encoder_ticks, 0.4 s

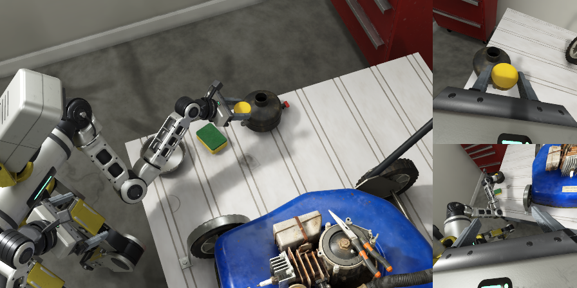R joints 97 40 -37 109 -60 89 21, 327 -69 550, 11 76 -64, 92 -32 -23, 110. L joints 28 -7 64 114 -9 -64 156, 378 593 154, 52 66 -54, 78 -62 1, 53. Torso joints 259. Camera 966 -480 1823, -30 46 -83, 89 45 -7
3154,2508,1621,3292,1363,3061,2285,110,2365,1963,2780,3346,1949,1318,3819,53,259

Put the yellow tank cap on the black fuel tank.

3155,2508,1621,3290,1363,3062,2285,110,2433,1968,2841,3326,1895,1348,3796,43,258
